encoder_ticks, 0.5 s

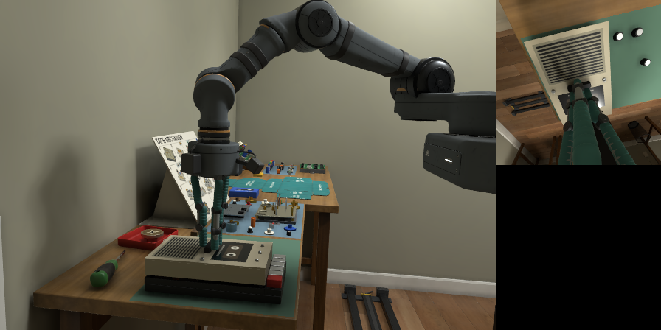R joints 52 -76 63 71 -15 54 -20, 580 66 88, 0 0 -100, 50 -87 0, 20. Torso joints 842. Base. Camera 399 845 350, 14 -98 -13, -99 -15 3
2642,1179,2764,2852,1882,2665,1821,20,842,0,0,2048

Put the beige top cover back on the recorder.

2641,1178,2758,2854,1881,2670,1820,12,842,0,0,2048
